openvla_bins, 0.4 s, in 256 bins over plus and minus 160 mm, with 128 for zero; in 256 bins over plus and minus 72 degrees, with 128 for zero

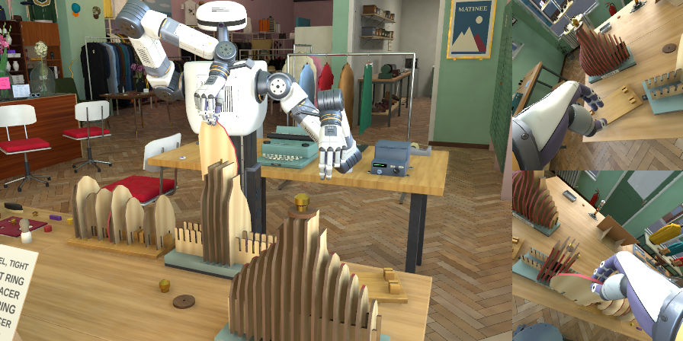R -131 -156 1414, 2 97 26, -46 24 -85, 2, tips 15 41 124, 22 59 126, 4 57 125, -10 40 67, -22 39 60. L 198 8 1304, 1 97 26, 10 -26 96, 23, tips 15 -28 124, 23 -66 126, 6 -66 125, -10 -40 66, -21 -39 59. Base. Camera 637, -1 -97 -26

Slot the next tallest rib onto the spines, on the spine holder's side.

175 137 123 128 85 115 0 128 128 128 128 128 128 128 128 128 128 128 128 128 128 128 128 128 128 128 128 128 61 128 128 128 128 128 128 128 128 128 128 128 128 128 128 128 128 128 128
